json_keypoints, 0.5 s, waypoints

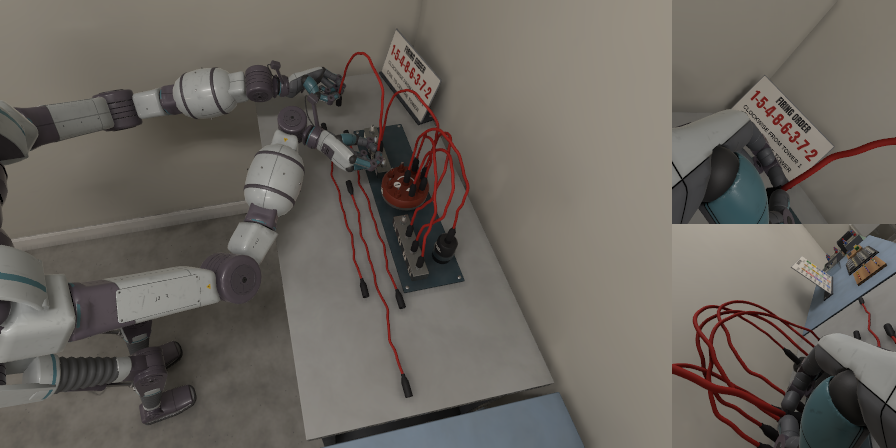R 947 -32 981, 94 -25 -23, -27 -96 -4, 0, tips 22 46 133, 27 71 135, 9 56 79. L 970 238 958, 55 -78 -29, -81 -59 6, 0, tips 23 -47 133, 27 -72 135, 9 -56 79. Base. Camera 491 -655 1835, 24 47 -85, 89 -46 0
{"right": {"points": [834.3, -2.1, 1008.8, 949.7, -22.5, 981.2, 944.4, -41.8, 980.4], "thumb": [22.2, 45.9, 132.9], "index": [27.0, 70.8, 135.5], "middle": [8.5, 56.1, 78.7]}, "left": {"points": [903.5, 332.0, 992.3, 961.6, 232.1, 958.4, 977.7, 243.9, 957.2], "thumb": [23.0, -47.2, 132.5], "index": [27.0, -71.5, 135.3], "middle": [8.7, -55.7, 78.6]}, "base": [0.0, 0.0, 0.000]}

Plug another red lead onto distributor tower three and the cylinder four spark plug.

{"right": {"points": [916.0, -6.5, 997.0, 1029.9, -34.7, 970.0, 1023.0, -53.3, 967.6], "thumb": [25.7, 60.0, 125.7], "index": [29.7, 57.8, 128.4], "middle": [8.6, 56.1, 78.8]}, "left": {"points": [896.5, 317.9, 985.9, 960.0, 219.2, 959.0, 975.5, 231.9, 956.6], "thumb": [25.0, -53.7, 130.0], "index": [28.0, -64.0, 131.8], "middle": [8.7, -54.9, 78.9]}, "base": [-0.1, 0.1, 0.000]}
